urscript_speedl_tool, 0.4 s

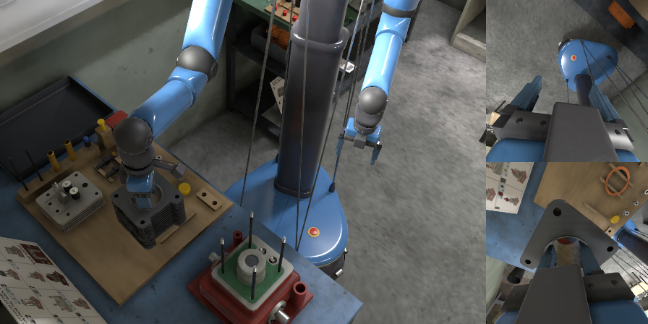R -205 969 666, 0 100 0, 1 0 100, 47. L 363 1148 961, 0 100 0, -94 0 35, 94. Base. Camera 2040, 2 78 63, 100 -2 0

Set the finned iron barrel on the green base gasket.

speedl(in_tool([-0.069, -0.026, -0.060, 0.00, 0.00, -0.51]), a=5) # right
rq_move(20) # right
speedl(in_tool([0.000, 0.000, 0.000, 0.00, 0.00, 0.00]), a=5) # left
rq_move(0) # left
set_base([0.000, 0.000, 0.000])
